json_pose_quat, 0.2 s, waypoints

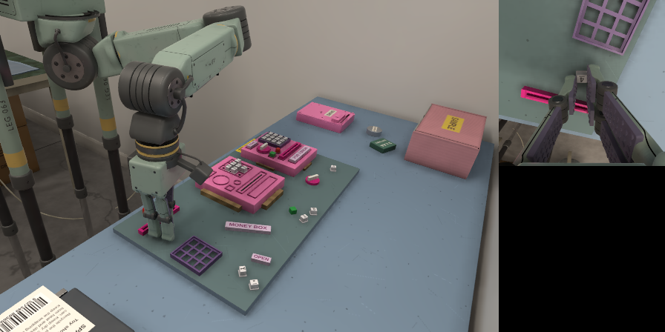R 648 -152 35, 0 0 -100, 29 -96 0, 11. Base. Camera 1010 -476 451, -45 73 -52, 83 55 6
{"arm": {"position": [0.648, -0.152, 0.035], "rotation": [0.001, -0.989, -0.145, 0.000], "gripper": 0.011}, "base": [0.000, 0.000, 0.000]}

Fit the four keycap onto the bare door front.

{"arm": {"position": [0.648, -0.152, 0.045], "rotation": [0.001, -0.990, -0.143, 0.000], "gripper": 0.007}}
